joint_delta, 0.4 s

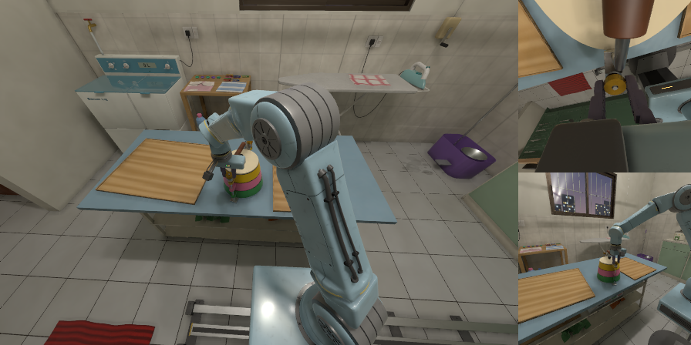R joints -41 29 -1 97 -17 63 29, 453 334 185, 0 0 -100, -10 -99 0, 27. Torso joints 468. Base. Camera 19 188 674, 67 3 -74, 4 -100 0

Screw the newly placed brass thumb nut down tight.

R422511372492574509922492 B500500500
